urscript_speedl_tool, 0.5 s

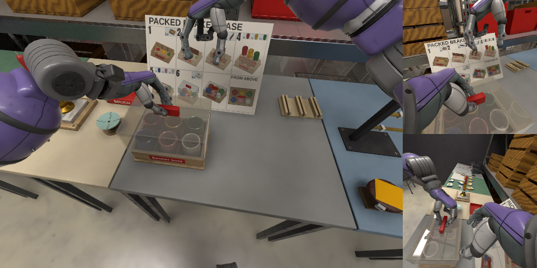R 2 220 387, -9 95 -30, -89 6 45, 57, tips 15 11 124, 24 82 125, 7 83 126, -10 40 66. L -95 321 317, 45 89 -8, -17 0 -99, 11, tips 16 -34 124, 24 -61 125, 6 -60 124, -10 -43 56. Base. Head -10 54. Camera 498, 0 81 59, 100 0 0

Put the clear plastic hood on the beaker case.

speedl(in_tool([0.000, 0.000, 0.000, 0.00, 0.00, 0.00]), a=5) # right
rq_move(104) # right
set_thumb([0.000, 0.000, 0.000]) # right
set_index([0.000, 0.000, 0.000]) # right
set_middle([0.000, 0.000, 0.000]) # right
set_ring([0.000, 0.000, 0.000]) # right
speedl(in_tool([-0.008, 0.000, 0.017, 0.00, 0.00, 0.00]), a=5) # left
rq_move(255) # left
set_thumb([0.000, 0.000, 0.000]) # left
set_index([0.000, 0.000, 0.000]) # left
set_middle([0.000, 0.000, 0.000]) # left
set_ring([0.000, 0.000, 0.000]) # left
set_base([0.000, 0.000, 0.000])
set_head([0.00, 0.00])
